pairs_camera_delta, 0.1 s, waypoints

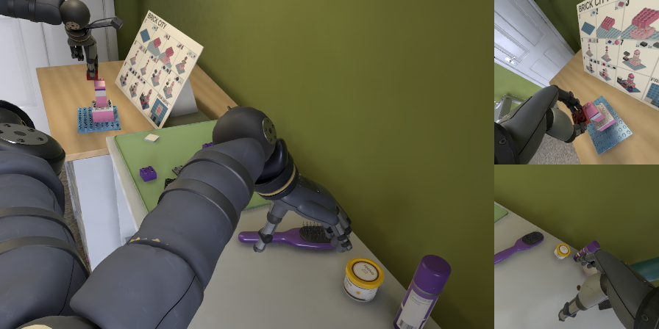R 76 113 637, -9 82 56, 96 -9 28, 96, tips 15 -12 123, 21 106 124, 4 106 125, -13 107 122, -28 104 102. L -464 -280 1270, -8 82 56, 25 56 -79, 25, tips 16 -27 124, 24 -67 125, 7 -67 125, -10 -43 56, -22 -42 51. Base. Camera 1492, 9 -83 -56

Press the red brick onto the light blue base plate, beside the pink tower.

R: position x=+0 y=+0 z=+0 | L: position x=-45 y=+10 z=+14 rotation rx=+0.3 ry=-3.1 rz=-2.0 grip=-14 thumb thumb_x=+3 thumb_y=-40 thumb_z=-19 index index_x=-2 index_y=+21 index_z=-7 middle middle_x=-1 middle_y=+18 middle_z=-8 ring ring_x=+0 ring_y=+1 ring_z=+0 little little_x=+1 little_y=+1 little_z=+1 | base forward=+0 left=+0 turn_left=+0.0
